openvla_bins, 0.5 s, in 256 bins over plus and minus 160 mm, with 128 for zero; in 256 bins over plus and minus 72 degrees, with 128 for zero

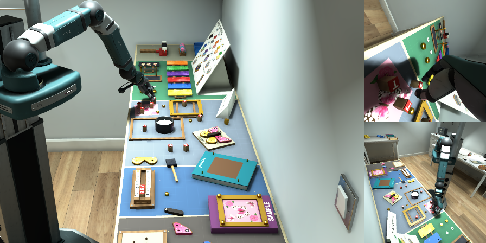R -141 -120 2237, 56 72 41, -3 -48 88, 14, tips 15 26 124, 15 67 126, 7 44 74. Base. Camera 1017, 1 -87 -48

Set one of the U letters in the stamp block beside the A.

128 130 129 128 129 132 6 128 132 128 129 122 128 128 128 128 128 128 128
